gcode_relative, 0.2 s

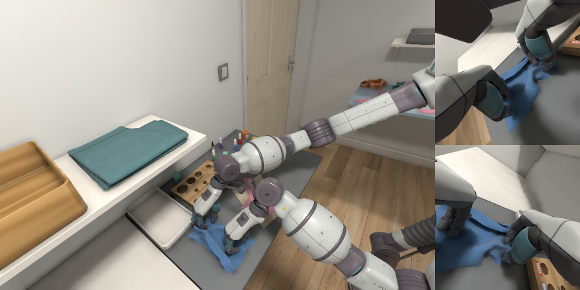R 863 142 21, 2 2 -100, 68 73 3, 19, tips 21 37 154, 29 77 154, 6 76 154. L 724 199 21, 0 0 -100, -69 -73 0, 20, tips 21 -37 154, 30 -78 155, 6 -77 154. Base. Camera 624 604 755, 27 -78 -57, -96 -27 -9

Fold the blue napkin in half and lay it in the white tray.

T1 G91 G1 X0.8 Y0.7 Z3.1 A0.1 B0.2 C0.0 S31.6
T1 M100 (thumb) 0.0 -1.1 0.0
T1 M100 (index) 0.0 0.9 0.0
T1 M100 (middle) 0.0 1.4 0.2
T2 G91 G1 X0.2 Y0.1 Z2.8 A-0.2 B0.0 C-0.2 S30.1
T2 M100 (thumb) 0.1 1.3 0.4
T2 M100 (index) -0.6 -1.5 -0.2
T2 M100 (middle) 0.0 -1.1 0.0
